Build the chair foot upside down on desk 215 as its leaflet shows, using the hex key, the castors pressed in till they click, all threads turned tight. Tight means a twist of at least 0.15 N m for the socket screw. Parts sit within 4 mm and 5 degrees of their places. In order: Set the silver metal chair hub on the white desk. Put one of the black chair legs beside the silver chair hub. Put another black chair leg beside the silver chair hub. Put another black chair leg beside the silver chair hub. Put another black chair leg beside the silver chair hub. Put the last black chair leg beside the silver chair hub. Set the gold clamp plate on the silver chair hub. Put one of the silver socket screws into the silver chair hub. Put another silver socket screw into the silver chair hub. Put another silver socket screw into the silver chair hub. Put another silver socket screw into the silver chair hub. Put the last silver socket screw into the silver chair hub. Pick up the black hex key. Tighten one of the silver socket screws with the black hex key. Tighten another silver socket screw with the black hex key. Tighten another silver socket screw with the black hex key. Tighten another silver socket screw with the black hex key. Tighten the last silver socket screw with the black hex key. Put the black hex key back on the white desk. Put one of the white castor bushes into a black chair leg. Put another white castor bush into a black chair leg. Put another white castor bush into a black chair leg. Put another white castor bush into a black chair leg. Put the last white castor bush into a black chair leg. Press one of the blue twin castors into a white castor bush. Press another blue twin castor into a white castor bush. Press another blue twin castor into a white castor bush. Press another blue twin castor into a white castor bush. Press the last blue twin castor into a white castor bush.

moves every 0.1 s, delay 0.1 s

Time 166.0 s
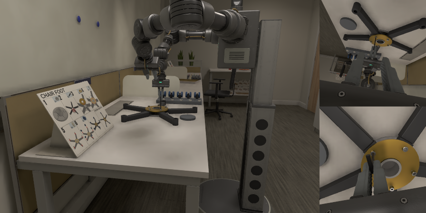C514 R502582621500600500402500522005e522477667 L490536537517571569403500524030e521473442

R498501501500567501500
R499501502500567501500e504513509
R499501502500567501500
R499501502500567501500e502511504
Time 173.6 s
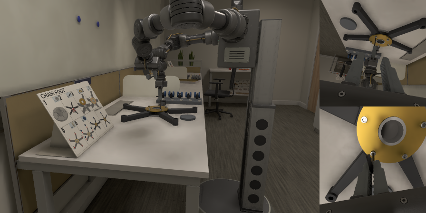C514 R501582622500600500531500595005e524488672 L490537537517571569403500524030e521472442

R501501502500567500500e500496501
R501501502500568500500
R502501501500568500500e500498500
R502501501500567500500e501501502
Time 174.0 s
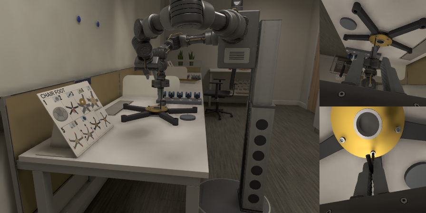C514 R502582623500600500593500537005e524488673 L490536537517571569403500524030e521473442

R502501500500567500500e500498500
R502501500500567500500e500501500
R502501499500568500500e499499498
R502501499500566500500e499499498
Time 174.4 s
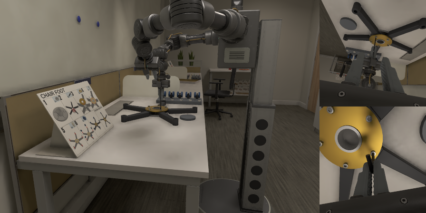C514 R503582623500600500588500452005e524488673 L490537537517571569403500524030e521473442

R501501499500558500500
R501500499500546500500
R501496500500528500500
R500493500500510500500
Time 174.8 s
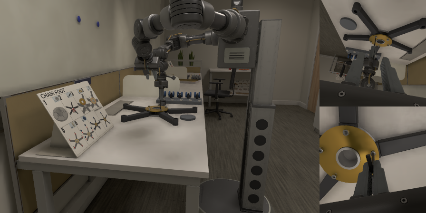C514 R503582622500600501536500407005e525489673 L490537537517571569403500524030e521473442

R500492500500491500500
R500495501500474500500e498489498
R500497501500456500500e498487498
R499498501500443500500
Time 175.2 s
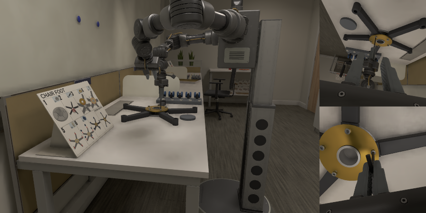C514 R503580623500600500550500413005e524487673 L490536537517571569403500524030e521473442

R498498501500435500500
R498498501500433500500
R498497501500432500500
R498497501500433500500
